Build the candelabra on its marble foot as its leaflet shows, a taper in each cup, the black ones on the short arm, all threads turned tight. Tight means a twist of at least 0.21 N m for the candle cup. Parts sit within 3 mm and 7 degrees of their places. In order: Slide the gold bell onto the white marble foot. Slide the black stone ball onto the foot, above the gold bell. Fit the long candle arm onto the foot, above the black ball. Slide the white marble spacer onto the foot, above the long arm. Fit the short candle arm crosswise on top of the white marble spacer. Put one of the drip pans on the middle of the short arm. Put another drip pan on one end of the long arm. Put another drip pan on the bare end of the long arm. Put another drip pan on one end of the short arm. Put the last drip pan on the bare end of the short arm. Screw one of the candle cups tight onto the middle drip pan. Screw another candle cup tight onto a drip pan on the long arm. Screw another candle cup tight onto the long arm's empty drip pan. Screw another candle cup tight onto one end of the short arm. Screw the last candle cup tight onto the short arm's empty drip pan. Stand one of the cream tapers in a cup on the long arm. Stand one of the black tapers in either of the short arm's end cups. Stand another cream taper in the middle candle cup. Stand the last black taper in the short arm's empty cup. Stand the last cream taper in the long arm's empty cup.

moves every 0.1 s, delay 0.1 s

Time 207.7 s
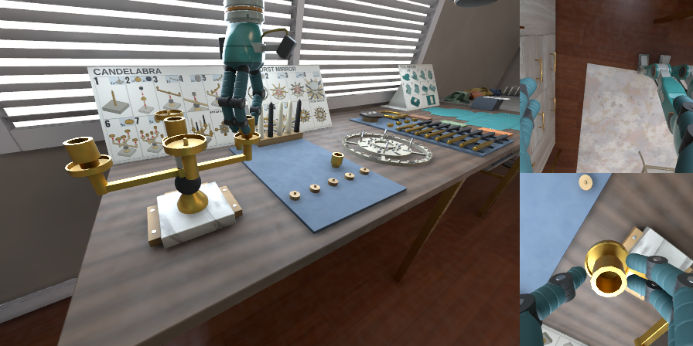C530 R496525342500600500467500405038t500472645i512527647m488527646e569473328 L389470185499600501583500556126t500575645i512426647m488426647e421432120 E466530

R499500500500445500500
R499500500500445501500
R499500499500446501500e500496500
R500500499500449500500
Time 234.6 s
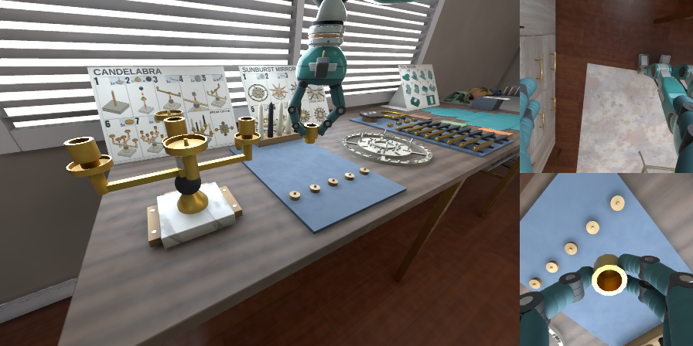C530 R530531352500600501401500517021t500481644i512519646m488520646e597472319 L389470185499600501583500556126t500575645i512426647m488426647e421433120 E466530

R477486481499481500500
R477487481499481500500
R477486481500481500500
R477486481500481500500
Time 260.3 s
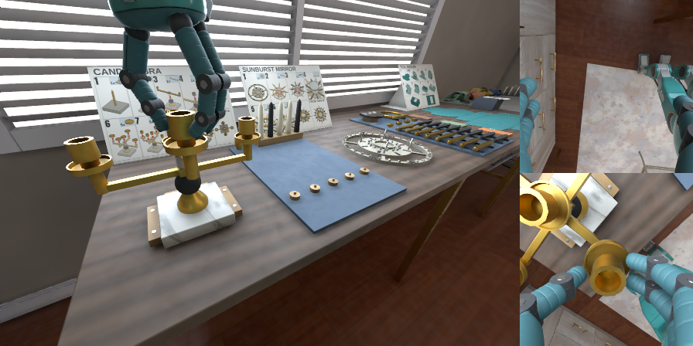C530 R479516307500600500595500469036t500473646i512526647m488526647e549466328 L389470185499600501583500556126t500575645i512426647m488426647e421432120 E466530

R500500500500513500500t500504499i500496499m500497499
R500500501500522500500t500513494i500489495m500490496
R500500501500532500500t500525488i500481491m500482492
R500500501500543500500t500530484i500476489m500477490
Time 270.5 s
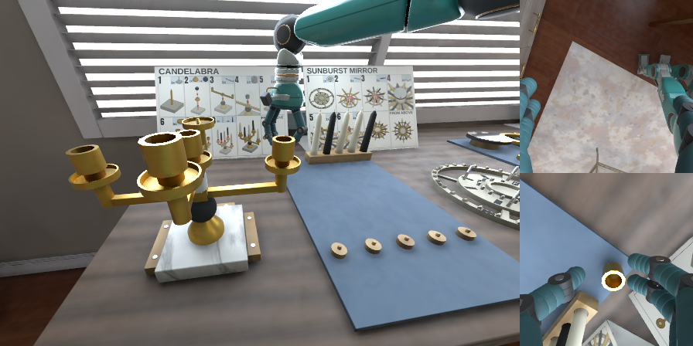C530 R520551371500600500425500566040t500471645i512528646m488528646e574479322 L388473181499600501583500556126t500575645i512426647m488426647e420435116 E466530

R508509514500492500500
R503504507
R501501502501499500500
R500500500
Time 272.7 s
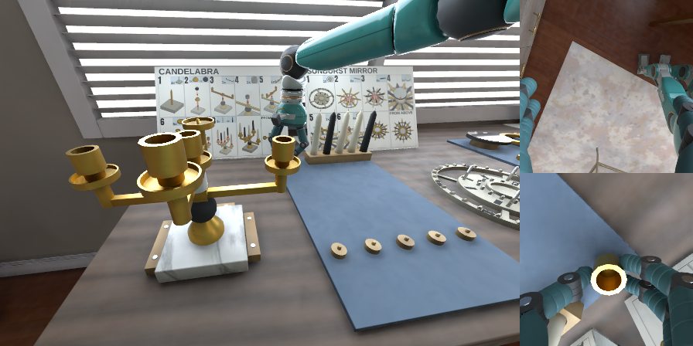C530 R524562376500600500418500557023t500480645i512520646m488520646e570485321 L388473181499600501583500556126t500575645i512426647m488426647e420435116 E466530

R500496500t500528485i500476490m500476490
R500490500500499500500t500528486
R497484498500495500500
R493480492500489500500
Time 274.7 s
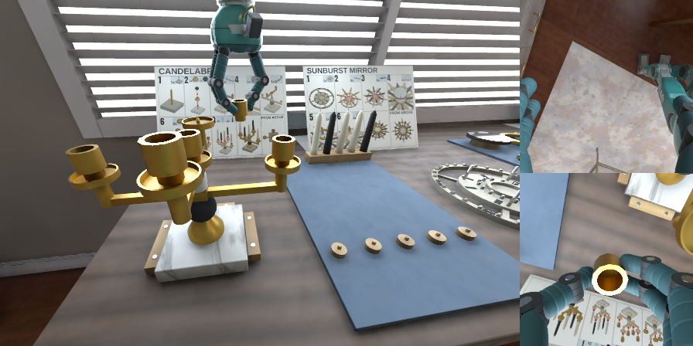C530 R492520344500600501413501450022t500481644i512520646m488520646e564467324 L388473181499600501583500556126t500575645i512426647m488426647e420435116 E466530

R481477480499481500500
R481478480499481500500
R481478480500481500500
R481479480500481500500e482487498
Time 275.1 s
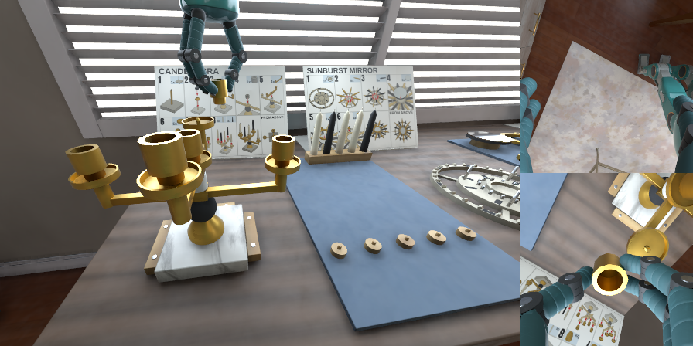C530 R484510336500600500431500427022t500481644i512520646m488520646e557464324 L388473181499600501583500556126t500575645i512426647m488426647e420435116 E466530

R483486482500481500500
R485497485500482500500
R489506489500485500500
R493510494500490500500
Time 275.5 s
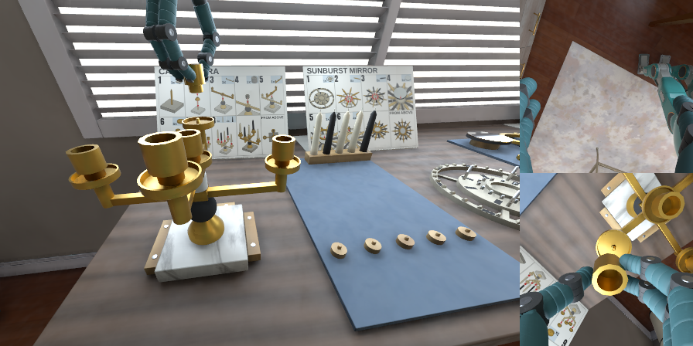C530 R477506328500600500454500411022t500481644i512520646m488520646e550460323 L388473181499600501583500556126t500575645i512426647m488426647e420435116 E466530

R497508497500495500500
R499504499
R500501500500499500500
hold
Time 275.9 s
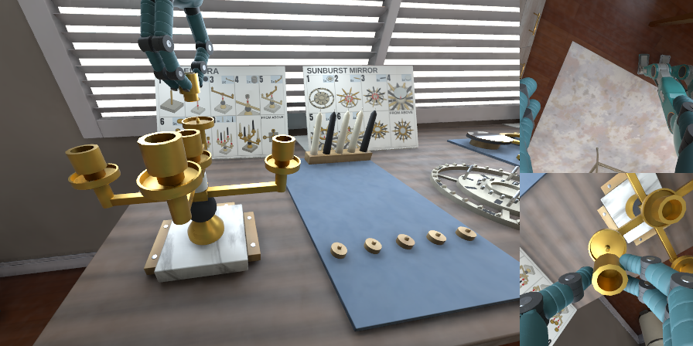C530 R475509327500600501460501408022t500481644i512520646m488520646e548462323 L388473181499600501583500556126t500575645i512426647m488426647e420435116 E466530

hold
R501502500499500500500t500527487
R502505500497500500500
R503506500497500500500
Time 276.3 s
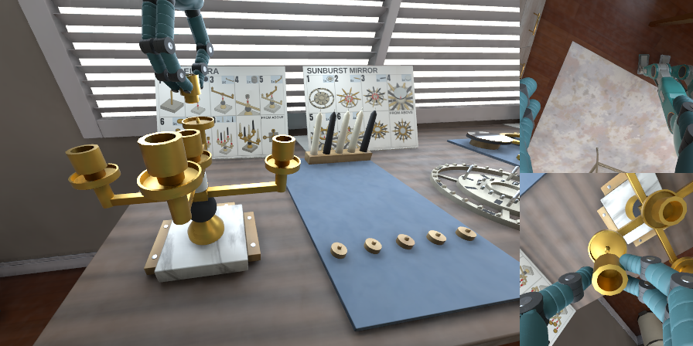C530 R476510327500600499461500408022t500481644i512520646m488520646e548462323 L388473181499600501583500556126t500575645i512426647m488426647e420435116 E466530

R503507500498501500500
R502507500498500500500
R501506500
R500506500
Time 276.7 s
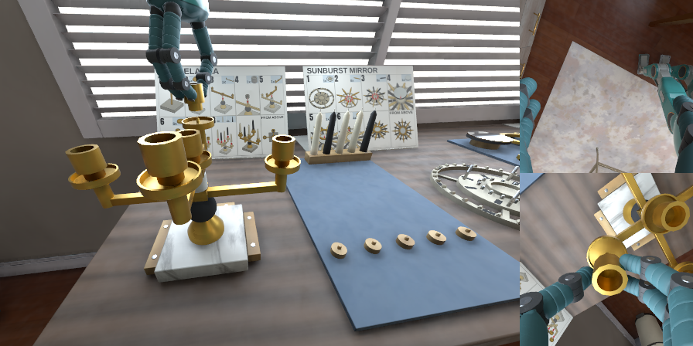C530 R477513327500600496461496408022t500481644i512520646m488520646e550464323 L388473181499600501583500556126t500575645i512426647m488426647e420435116 E466530

R500507500
R500507500
R500507500
R500507500
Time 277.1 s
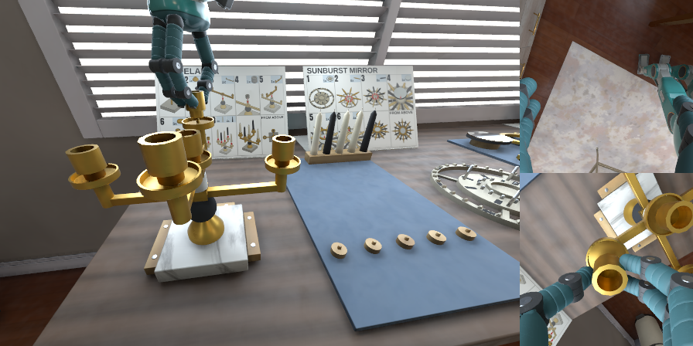C530 R477515327500600496461496408022t500481644i512520646m488520646e550466323 L388473181499600501583500556126t500575645i512426647m488426647e420435116 E466530

R500506500
hold
hold
R500501499500512500500
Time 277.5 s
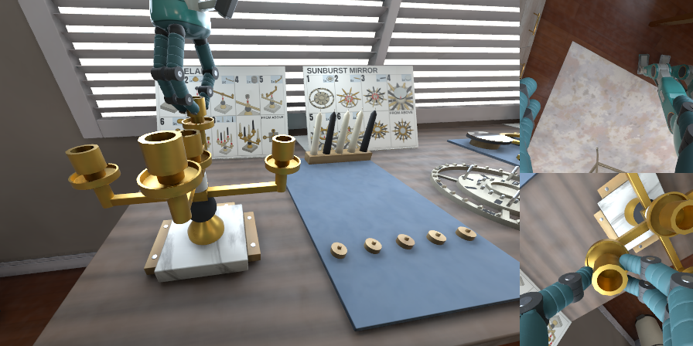C530 R477517327500600496461496408022t500481644i512520646m488520646e550467323 L388473181499600501583500556126t500575645i512426647m488426647e420435116 E466530

R501501499500526500500
R501501499500539500500
R501501499500549500500e506497500
R502501499499554500500
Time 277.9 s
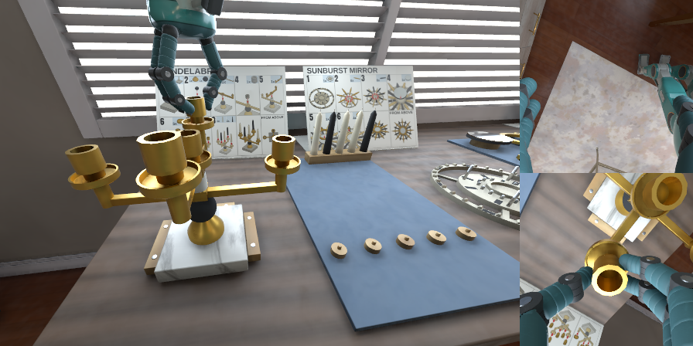C530 R477517327498600496425496434022t500481644i512520646m488520646e551467323 L388473181499600501583500556126t500575645i512426647m488426647e420435116 E466530

R502500498499555500500
R501501498500555500500
R500501498500555500500
R500501498500556500500e501496500
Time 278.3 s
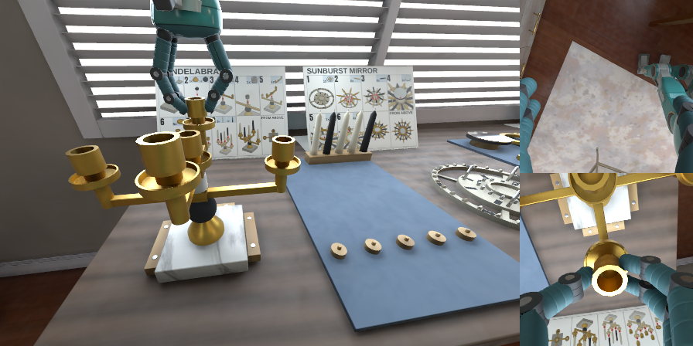C530 R477518327496600499401496510021t500481644i512520646m488520646e553467323 L388473181499600501583500556126t500575645i512426647m488426647e420435116 E466530

R500500498500556500500
R499500498499555500500
R499501498499555500500
R499501498500555500500
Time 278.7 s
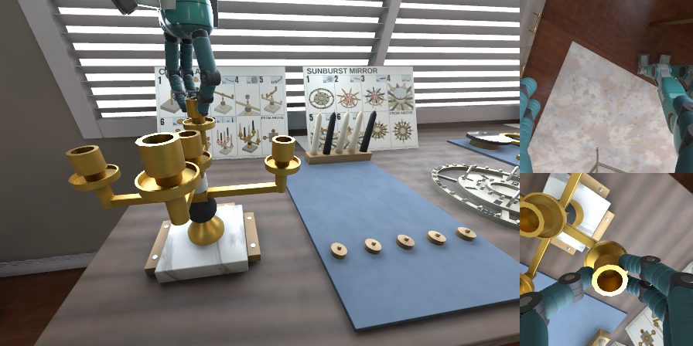C530 R477518326496600502440496580021t500481644i512520646m488520646e553466323 L388473181499600501583500556126t500575645i512426647m488426647e420435116 E466530

R499501498500555500500e496496500
R498501499500555500500
R498501499500555500500
R498501499500556500500
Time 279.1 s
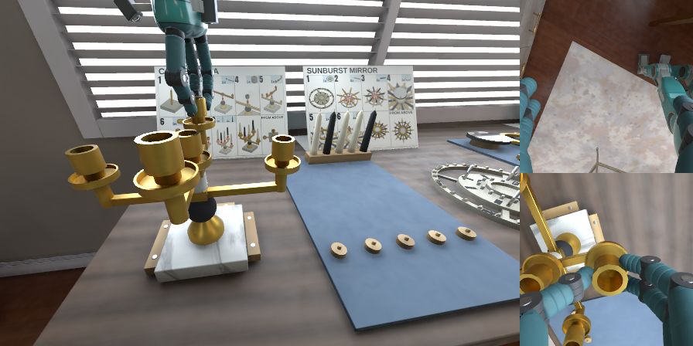C530 R477518326499600504518496598021t500481644i512520646m488520646e552465323 L388473181499600501583500556126t500575645i512426647m488426647e420435116 E466530

R498501499500555500500t500526488i500475489
R498501500499555500500e494498499
R499501500499553500500
R499501500500539500500
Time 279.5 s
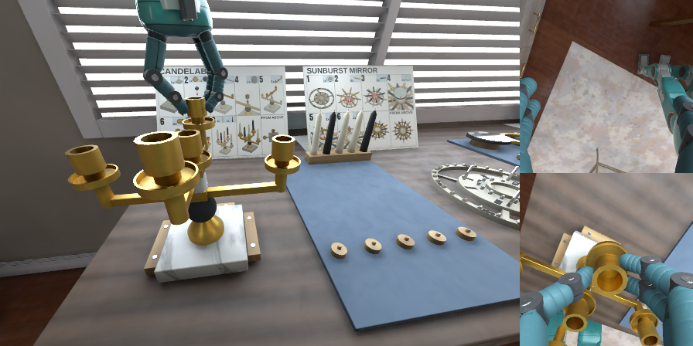C530 R476518326502600503584496553022t500481644i512520646m488520646e549465323 L388473181499600501583500556126t500575645i512426647m488426647e420435116 E466530

R499501500500523500500
R499501499500510500500
R500501499500503500500
hold
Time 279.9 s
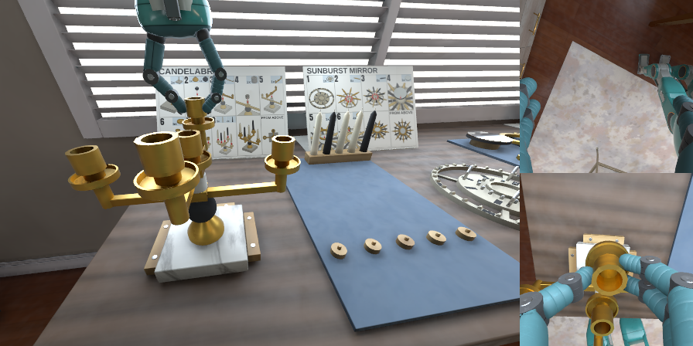C530 R476518326503600503597496525022t500481644i512520646m488520646e548465323 L388473181499600501583500556126t500575645i512426647m488426647e420435116 E466530

R500501499
R500500500500500500500
hold
hold
hold
R500500500
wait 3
Rt500526488i500477490m500477491
R500501499500497500500t500513495i500488496m500489496
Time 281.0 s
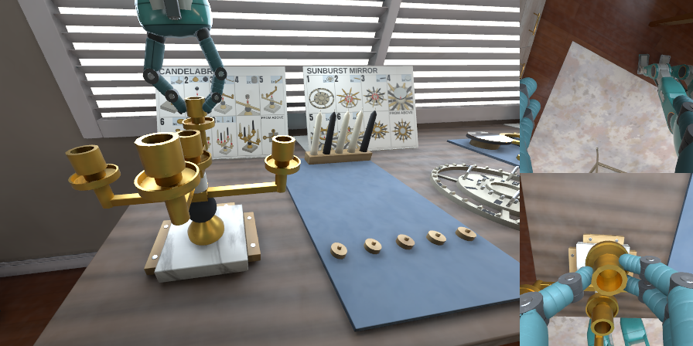C530 R476517326503600503597496525022t500481644i512520646m488520646e548465323 L388473181499600501583500556126t500575645i512426647m488426647e420435116 E466530

R499501499500493500500t500499500i500500501m500500501
R500501499500490500500t500498500i500501500m500502500
R500501499500486500500t500498500i500502500m500503500
R501501500500478500500t500497500i500503500m500504500
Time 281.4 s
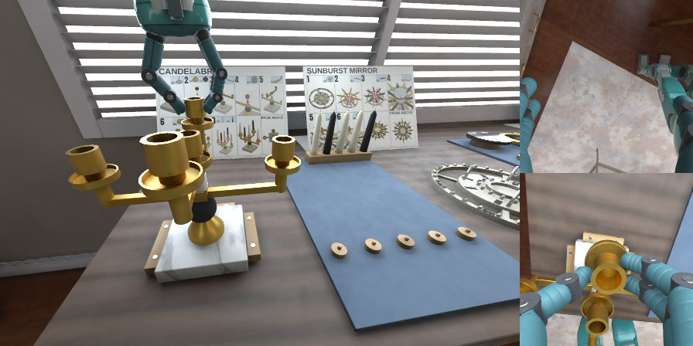C530 R476518326503600503593496536026t500478645i512522647m488521646e548465323 L388473181499600501583500556126t500575645i512426647m488426647e420435116 E466530

R501501500500468500500t500497500i500503500m500504500
R501500500499457500500
R500500500499449500500t500498500i500502500m500502500
R500500500499446501500t500498501i500502500m500502500e505499501
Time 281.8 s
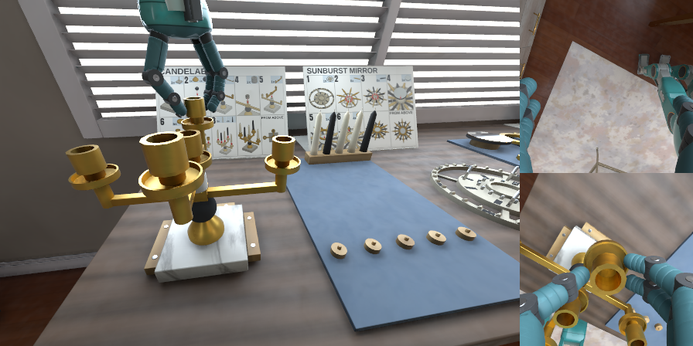C530 R476518326501600504561497579033t500475645i512525647m488525646e549466323 L388473181499600501583500556126t500575645i512426647m488426647e420435116 E466530

R501500500499445500500t500498501
R502500500500445500500t500498501
R501500501500445500500i500501500
R501500501499445499500t500499500
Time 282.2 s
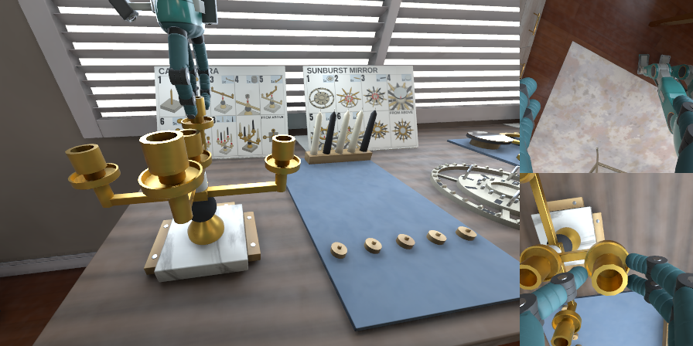C530 R477518326498600502484497599036t500473646i512526647m488526646e551466323 L388473181499600501583500556126t500575645i512426647m488426647e420435116 E466530

R500500501499445499500e500498499
R500500501500445499500
R500499501500445500500
R501502500500445499500
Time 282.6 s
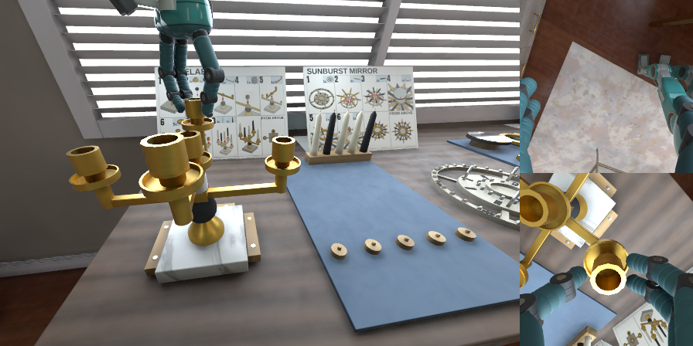C530 R477518326499600500417499555037t500472646i512527647m488527646e551466323 L388473181499600501583500556126t500575645i512426647m488426647e420435116 E466530

R500500501500445499500
R500500501500445499500
R500500500500445500500e499498500
R500500500501445500500
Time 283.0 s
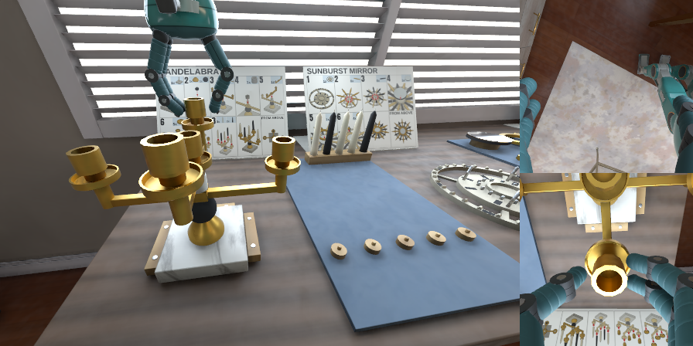C530 R477518327500600499403500476037t500472646i512527647m488527646e551467323 L388473181499600501583500556126t500575645i512426647m488426647e420435116 E466530

R499500501501445500500
R499500501500444500500
R499500500500444500500
R499500500500445500500e500498500
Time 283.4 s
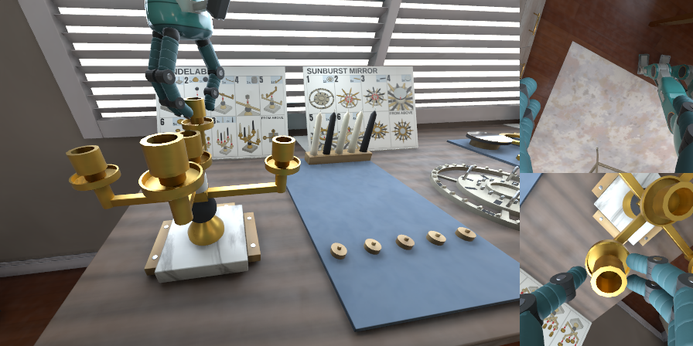C530 R477518327500600500452500412037t500472646i512527647m488527646e550467323 L388473181499600501583500556126t500575645i512426647m488426647e420435116 E466530

R499500500500445500500
R499500500500445500500
R499500500500445500500
R499500500500446500500
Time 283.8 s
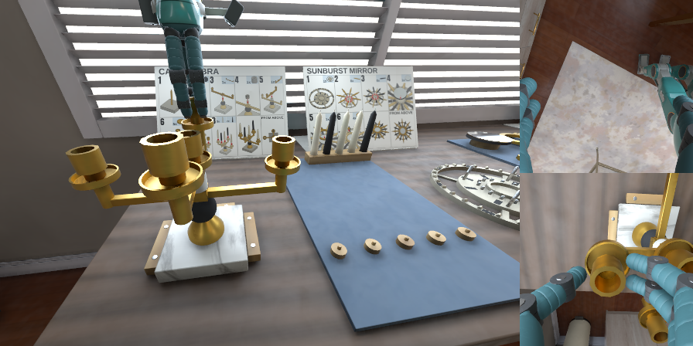C530 R476518327500600500533500405037t500472646i512527647m488527646e550467323 L388473181499600501583500556126t500575645i512426647m488426647e420435116 E466530

R500500500500446500500e501498500
R500501499500449500500
R500500499500455501500
R500500499500466501500
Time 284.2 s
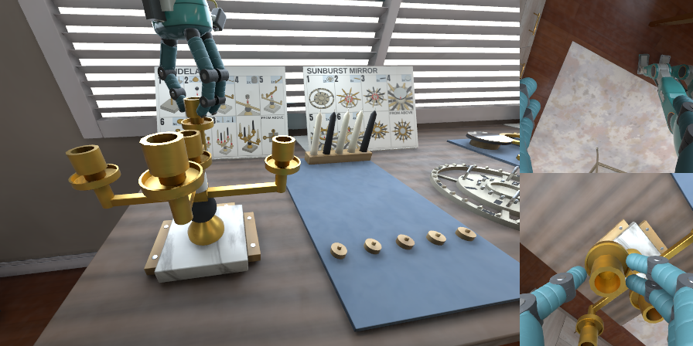C530 R476518327500600500589500455037t500472646i512527647m488527646e550467323 L388473181499600501583500556126t500575645i512426647m488426647e420435116 E466530

R500500500500477500500
R500500500500487500500
hold
hold
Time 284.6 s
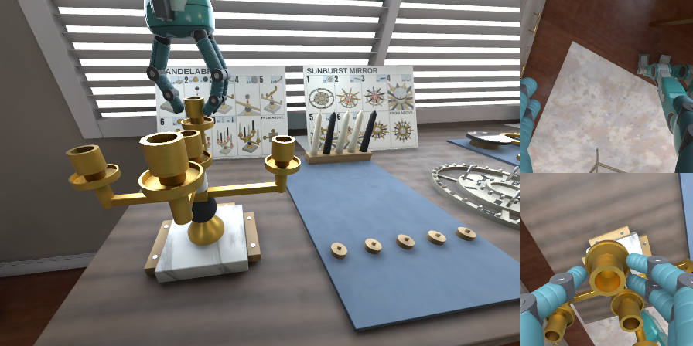C530 R476518326500600500599500484037t500472646i512527647m488527646e550467323 L388473181499600501583500556126t500575645i512426647m488426647e420435116 E466530

hold
R500500500500503500500t500509500i500491500m500492500
R500500500500507500500t500512500i500488500m500489500
R500500500500510500500t500512500i500488500m500488500
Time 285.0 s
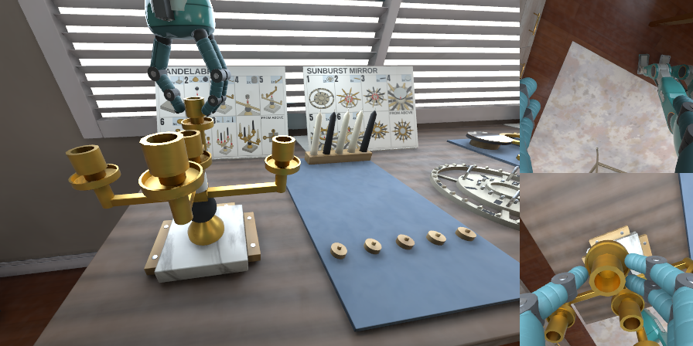C530 R476518327500600500598500481030t500476646i512523647m488523646e550467323 L388473181499600501583500556126t500575645i512426647m488426647e420435116 E466530

R500500500500514500500t500502499i500499499m500499500
R500501500500522499500t500514493i500490495m500492496
R500501500500532499500t500525487i500482491m500483492e500497500
R500500500500543500500t500529484i500477490m500479490
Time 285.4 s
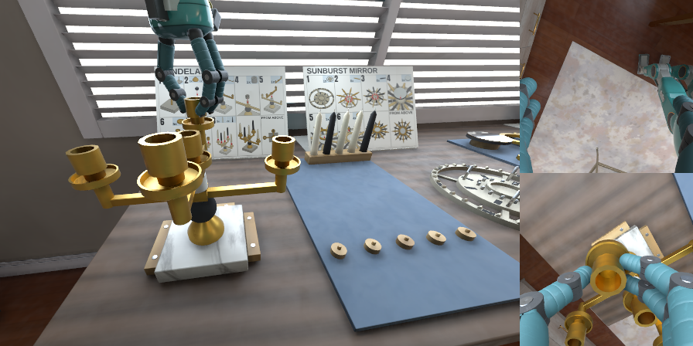C530 R476518327500600500589500455023t500480645i512520646m488520646e550468323 L388473181499600501583500556126t500575645i512426647m488426647e420435116 E466530

R501499500500550500500
R500500500500554500500t500529485i500476490m500478491
R500500500500555500500
R500499500500555500500t500528486e501497500
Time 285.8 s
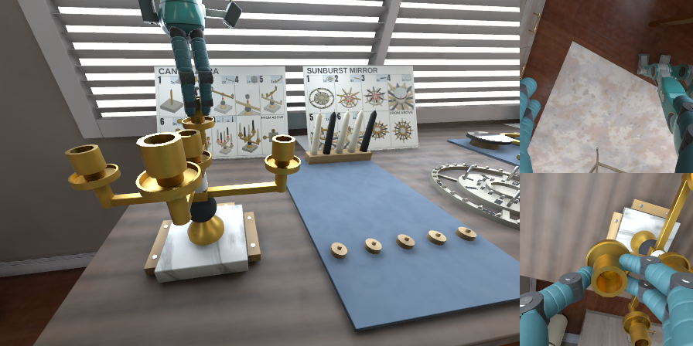C530 R476518327500600500533500406021t500481644i512520646m488519646e550467323 L388473181499600501583500556126t500575645i512426647m488426647e420435116 E466530

R500500499500555500500
R500500499500555500500
R500500499500555500500
R500500499500555500500e501498500
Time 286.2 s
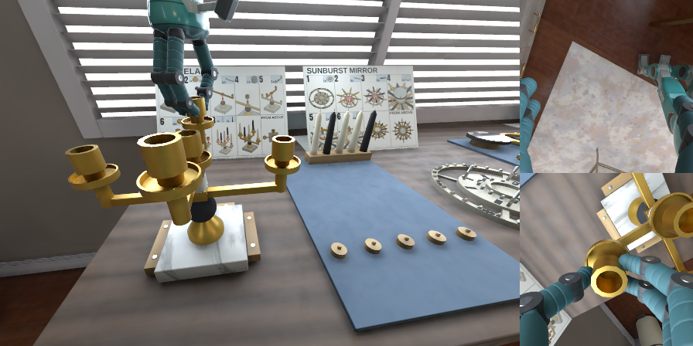C530 R477518327500600500454500411021t500481644i512520646m488519646e550467323 L388473181499600501583500556126t500575645i512426647m488426647e420435116 E466530

R500500499500555500500
R500499499500556500500
R500499500500555500500
R500500500500555500500
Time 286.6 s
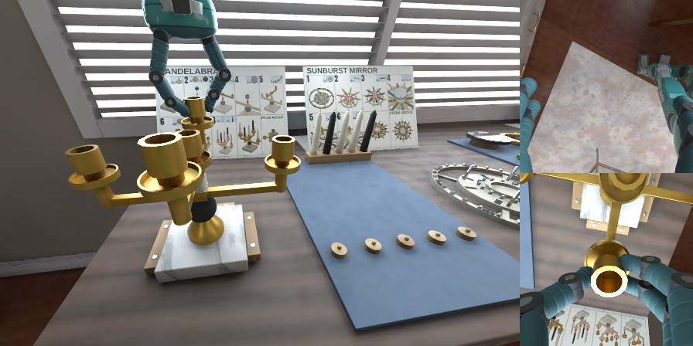C530 R477518327500600500403500474021t500481644i512520646m488519646e550467323 L388473181499600501583500556126t500575645i512426647m488426647e420435116 E466530

R500499500500555500500e500497500
R500499500500555500500
R500499500500556500500
R499499501500556500500
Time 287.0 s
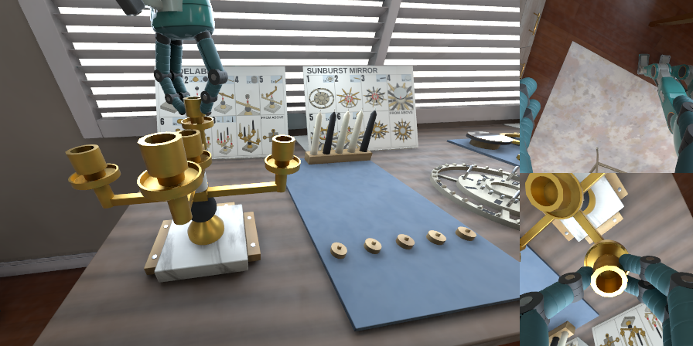C530 R477518326500600500415500553021t500481644i512520646m488519646e551466323 L388473181499600501583500556126t500575645i512426647m488426647e420435116 E466530

R499500501500555500500e499497500
R500499501500555500500
R500499501500555500500
R500499501499556500500
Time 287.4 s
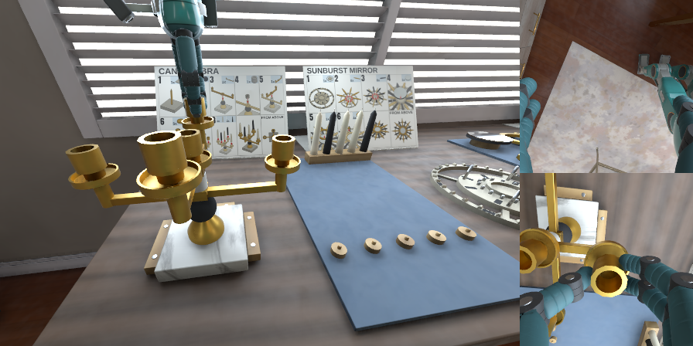C530 R477518326500600500482500598021t500481644i512520646m488519646e551466323 L388473181499600501583500556126t500575645i512426647m488426647e420435116 E466530

R500499501499556500500e499497499
R500499501500556500500
R500499501500554500500
R500500502500550500500
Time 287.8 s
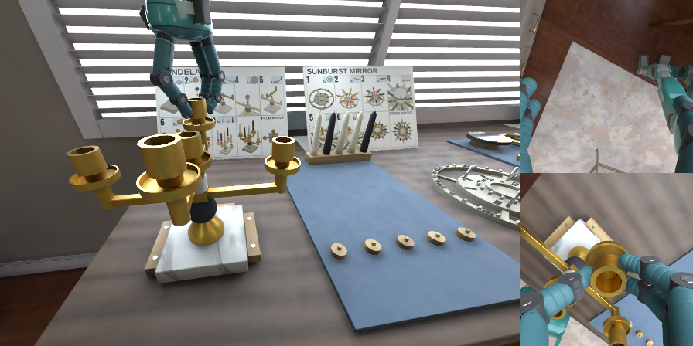C530 R477519326500600500560500580021t500481644i512520646m488519646e551466323 L388473181499600501583500556126t500575645i512426647m488426647e420435116 E466530

R500499501500545500500
R500499501500533500500
R500499501500520500500
R500499501500510500500
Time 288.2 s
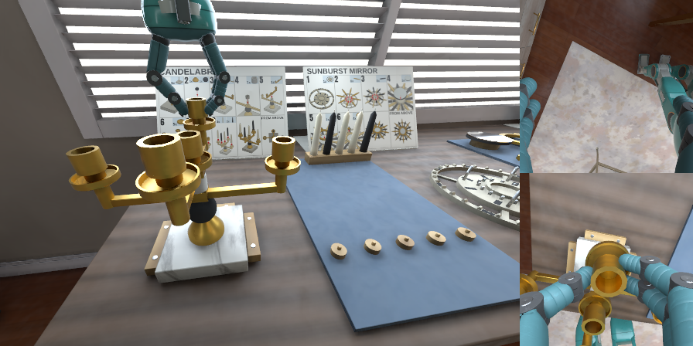C530 R477518326500600500594500534021t500481644i512520646m488519646e550466323 L388473181499600501583500556126t500575645i512426647m488426647e420435116 E466530

hold
hold
R500499500500497500500t500522490i500482493m500483493e500496500
R500499500500493500500t500508497i500494498m500494498
